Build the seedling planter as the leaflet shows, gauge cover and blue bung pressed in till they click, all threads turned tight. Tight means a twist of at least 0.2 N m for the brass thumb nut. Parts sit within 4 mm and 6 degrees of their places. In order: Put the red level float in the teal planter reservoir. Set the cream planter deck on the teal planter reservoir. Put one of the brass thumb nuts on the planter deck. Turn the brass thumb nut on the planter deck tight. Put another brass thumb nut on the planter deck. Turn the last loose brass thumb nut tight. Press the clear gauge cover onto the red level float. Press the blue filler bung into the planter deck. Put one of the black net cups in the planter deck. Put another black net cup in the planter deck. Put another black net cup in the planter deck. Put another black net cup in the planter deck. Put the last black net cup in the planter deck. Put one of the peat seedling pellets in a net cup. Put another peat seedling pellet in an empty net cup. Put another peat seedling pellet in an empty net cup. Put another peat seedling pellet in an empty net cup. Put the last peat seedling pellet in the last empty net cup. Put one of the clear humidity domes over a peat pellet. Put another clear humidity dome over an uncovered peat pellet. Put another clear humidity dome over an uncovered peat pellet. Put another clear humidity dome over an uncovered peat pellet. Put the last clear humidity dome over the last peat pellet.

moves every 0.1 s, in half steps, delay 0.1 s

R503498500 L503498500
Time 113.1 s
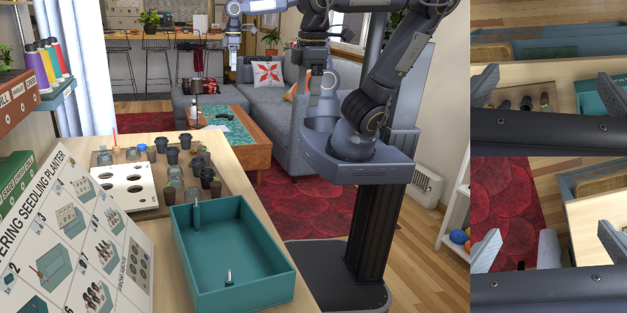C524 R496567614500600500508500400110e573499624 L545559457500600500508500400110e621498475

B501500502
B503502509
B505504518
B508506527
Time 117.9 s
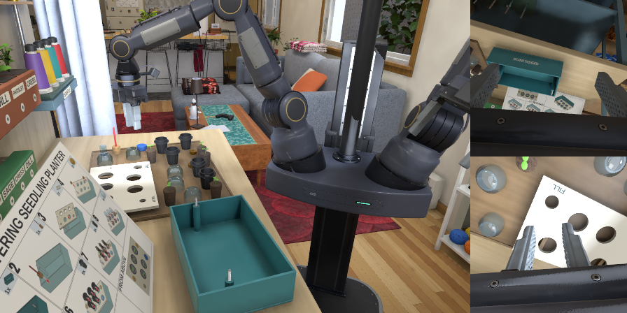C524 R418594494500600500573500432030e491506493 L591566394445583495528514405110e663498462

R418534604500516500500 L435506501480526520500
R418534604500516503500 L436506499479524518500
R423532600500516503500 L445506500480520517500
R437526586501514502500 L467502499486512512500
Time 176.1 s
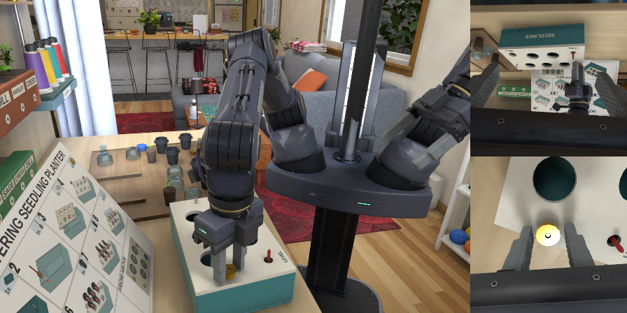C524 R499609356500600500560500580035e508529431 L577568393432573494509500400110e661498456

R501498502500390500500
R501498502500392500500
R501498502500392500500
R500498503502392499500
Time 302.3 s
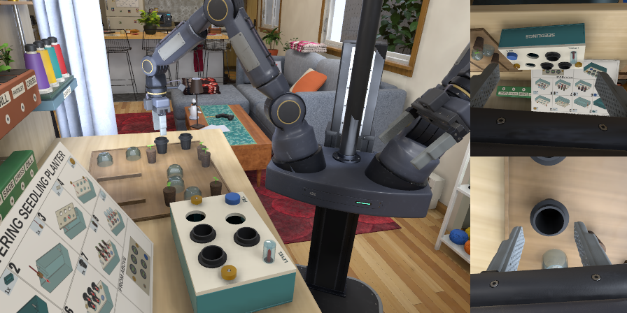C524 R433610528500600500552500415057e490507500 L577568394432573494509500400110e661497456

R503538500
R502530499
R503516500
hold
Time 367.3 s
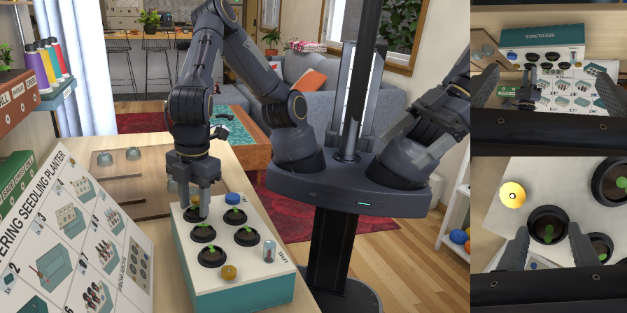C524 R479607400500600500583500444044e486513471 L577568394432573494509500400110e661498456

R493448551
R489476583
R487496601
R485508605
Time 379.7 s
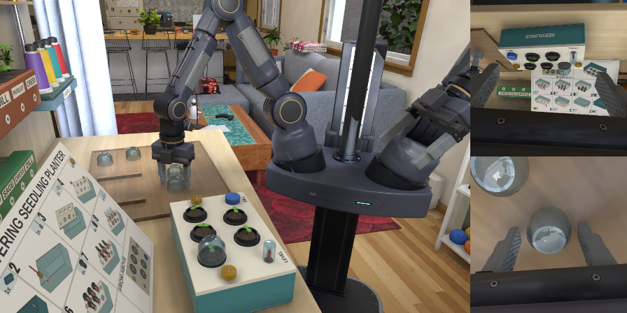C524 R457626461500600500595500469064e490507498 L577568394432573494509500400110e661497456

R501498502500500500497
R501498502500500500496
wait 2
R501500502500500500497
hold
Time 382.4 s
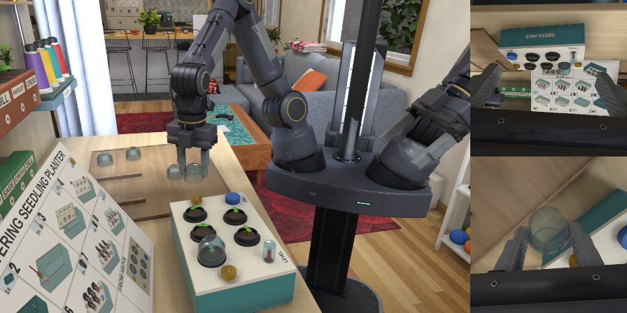C524 R477602430500600501595500470047e496503494 L577568394432573494509500400110e661497456

R573484385e463532423
R571484386
R571482386
R571482386
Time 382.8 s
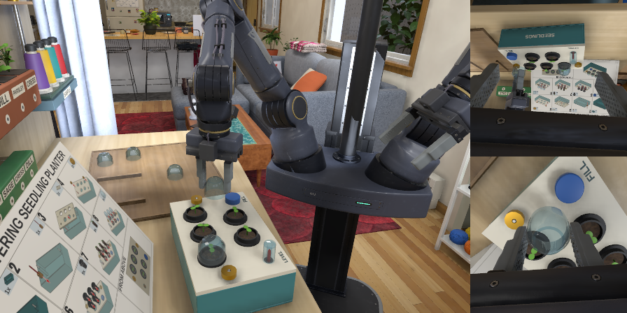C524 R491598406500600501595500469047e490509478 L577568393432573494509500400110e661498456

R569486393
R555500416
R535514446
R516516476
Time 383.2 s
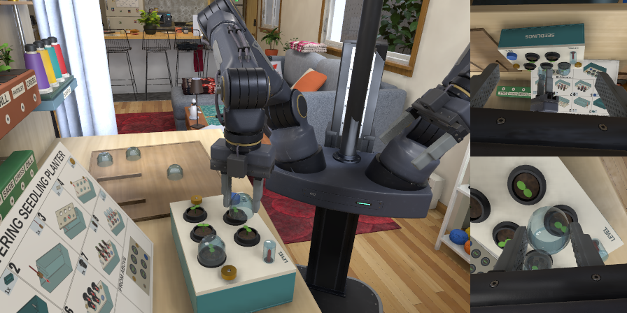C524 R506597384500600501595500469047e492517456 L577568393432573494509500400110e661498456

hold
hold
hold
R500516503
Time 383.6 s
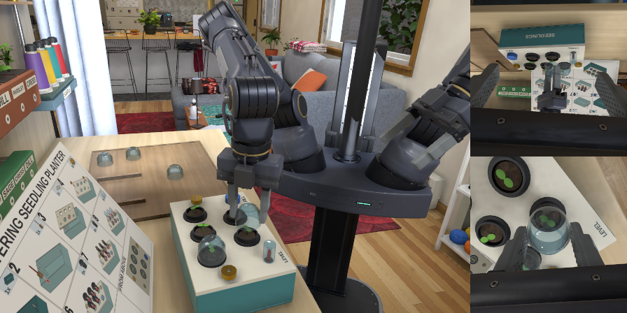C524 R507598382500600500595500469047e492517455 L577568394432573494509500400110e661498456

R500530503
R498526504
hold
R500500503
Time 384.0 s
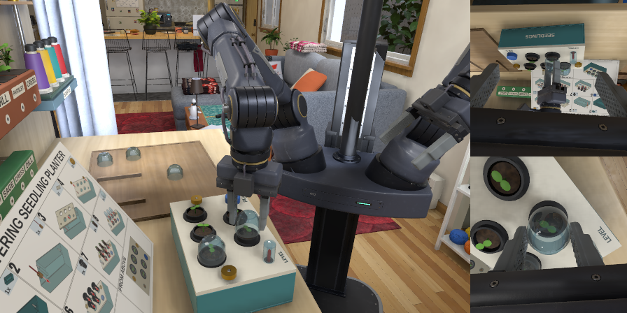C524 R507603382500600500595500470047e491518454 L577568393432573494509500400110e661498456

R501498502
hold
R501502502
R501506502
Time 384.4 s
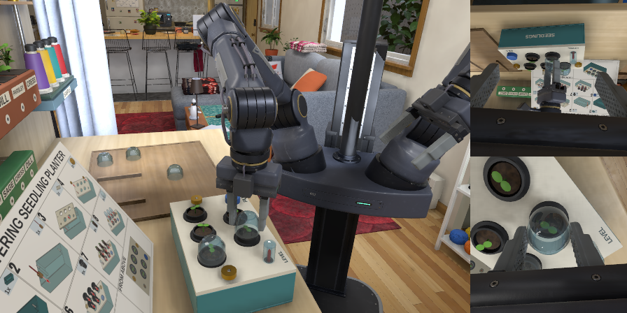C524 R507603382500600500595500470047e491518454 L577568394432573494509500400110e661498456

R501508502
R501508502
R500508503
R500508503
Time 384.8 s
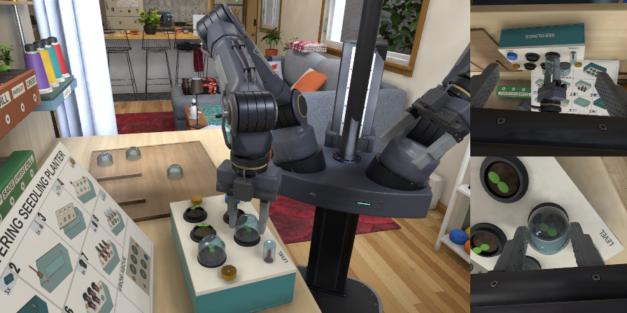C524 R507605382500600500595500469047e491519454 L577568393432573494509500400110e661498456

R501508502
R501508502
hold
hold
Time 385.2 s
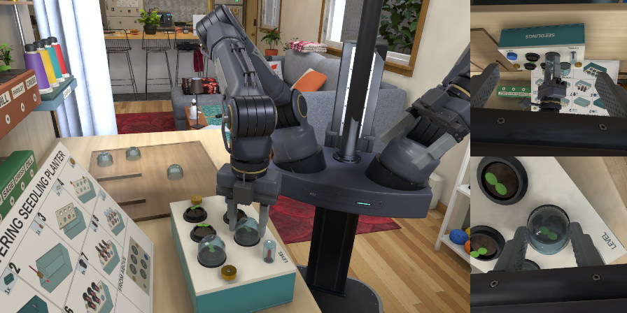C524 R507607382500600500595500469047e491519453 L577568393432573494509500400110e661498456

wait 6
R501498502500500500513
hold
hold
hold
hold
hold
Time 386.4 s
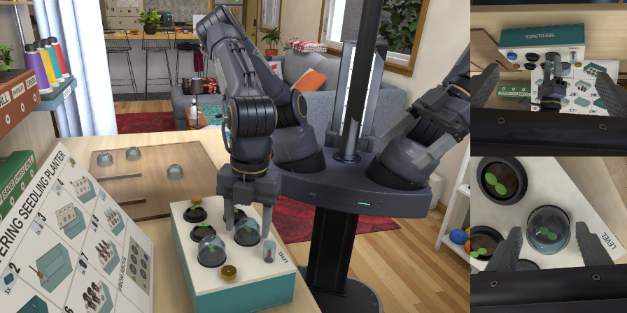C524 R507607382500600500595500469060e491519453 L577568394432573494509500400110e661498456

R500488503
R498458507
R490438522498502501504
R473440555498504501500
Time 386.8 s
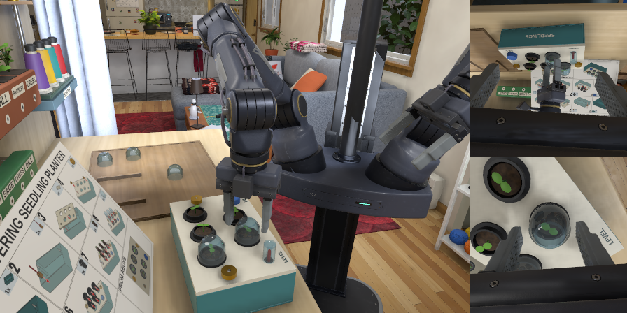C524 R506600383500600500595500469060e492516456 L577568393432573494509500400110e661498456

R455462586500506500500
R442490608500508500500
R442512613500508500500
R440518617502508499500
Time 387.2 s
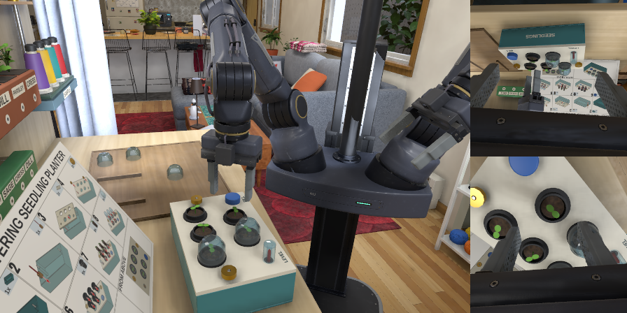C524 R495597403500600499593500464064e492508476 L577568394432573494509500400110e661498456

R440518615502508499500
R442518613500508500500
R440520617501508502500
R443518615501508502500
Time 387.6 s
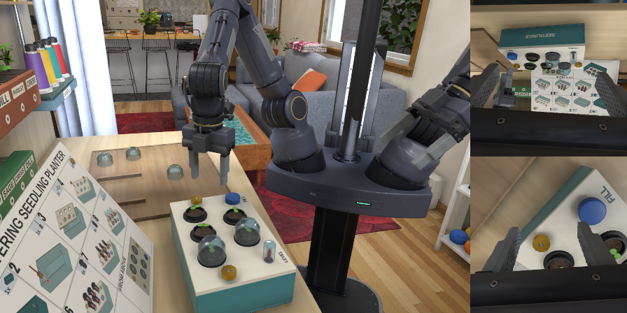C524 R482601427500600499591500459064e497502493 L577568394432573494509500400110e661497456

R440518615500508500500
R440516615500508500500
R440518617500508500500
R442518613501506502500
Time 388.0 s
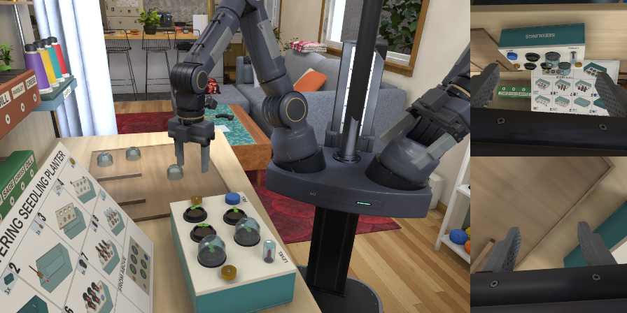C524 R471604447500600499589499455064e504499500 L577568394432573494509500400110e661497456

R440518615501506502500
R442518613501508502500
R445516608500508500500
R456512587500506500500
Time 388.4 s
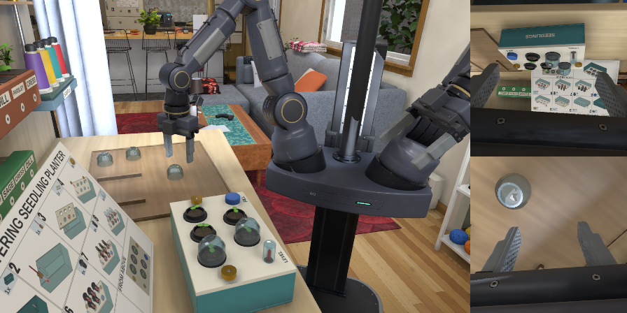C524 R457609473500600499586499449064e508498503 L577568394432573494509500400110e661497456

R470508560
R485504529501502502500
R497500508
hold
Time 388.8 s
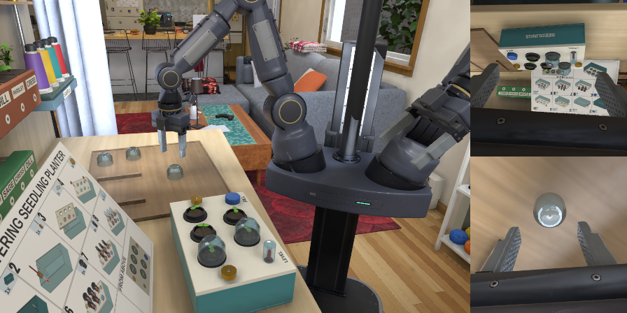C524 R453610481500600499585500448064e507498503 L577568394432573494509500400110e661497456

hold
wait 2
R502498499
hold
hold
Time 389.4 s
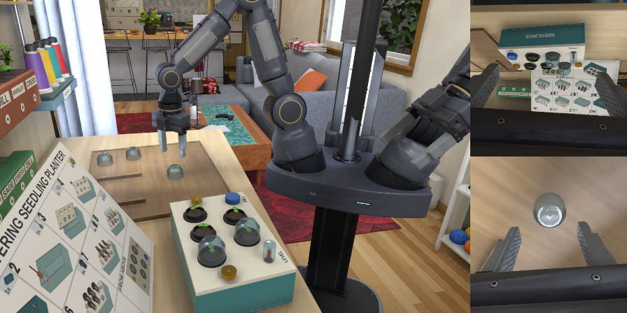C524 R453610480500600500585500448064e507498503 L577568394432573494509500400110e661497456

R503500500
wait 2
R501520502
R503544500
R503560500
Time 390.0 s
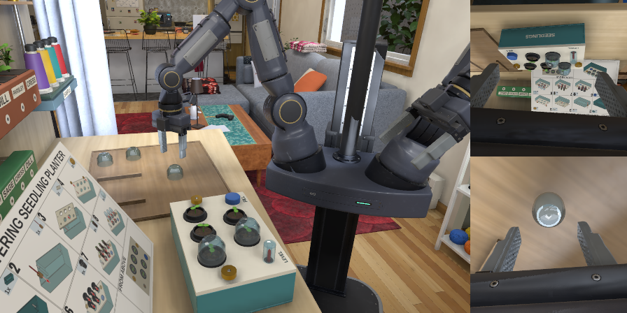C524 R453611480500600499585500448064e506499503 L577568394432573494509500400110e661497456

R501562502
R501552502
R501536502
R501518502
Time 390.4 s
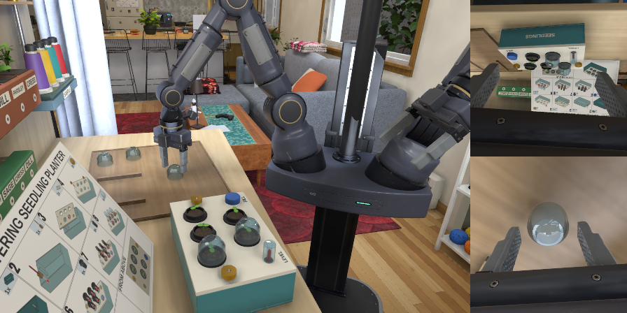C524 R453625480500600500585500448064e496503500 L577568394432573494509500400110e661497456

hold
hold
R503498500500500500497
hold
